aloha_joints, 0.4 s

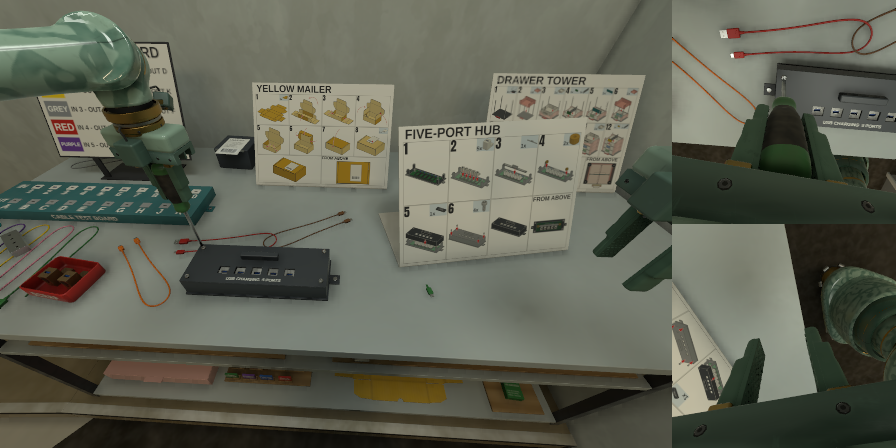R joints 114 72 -77 124 -125 140 92, 377 -322 232, 0 0 -100, -100 0 0, 38. L joints 131 47 -118 88 143 -105 60, 541 315 195, 0 1 -100, -14 -99 -1, 29. Torso joints 275. Base. Camera 175 4 466, 74 4 -68, 5 -100 0
[2.284, 0.828, -2.059, 1.530, 2.503, -1.838, 1.044, 0.26, 1.990, 1.252, -1.350, 2.163, -2.182, 2.441, 1.607, 0.35, 0.275, 0.000, 0.000, 0.000]

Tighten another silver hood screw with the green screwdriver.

[2.279, 0.826, -2.058, 1.525, 2.500, -1.837, 1.043, 0.17, 1.990, 1.252, -1.350, 2.163, -2.182, 2.441, 1.607, 0.35, 0.275, 0.000, 0.000, 0.000]
